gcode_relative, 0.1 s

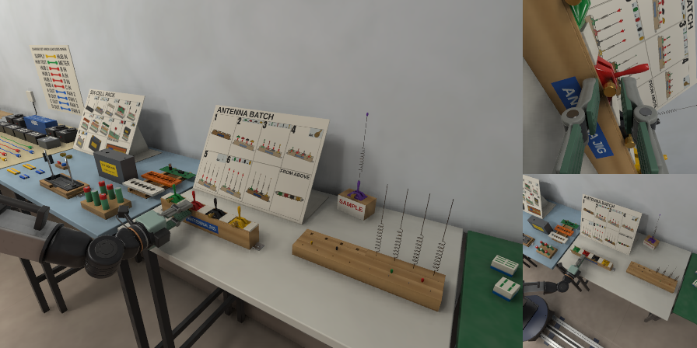R 470 588 60, 1 100 0, 26 0 96, 20. Base. Camera 1034 119 476, -51 76 -41, 83 55 -2

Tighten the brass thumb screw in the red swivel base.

G91 G1 X0.0 Y0.0 Z0.0 A0.1 B-1.2 C0.2 S6.7
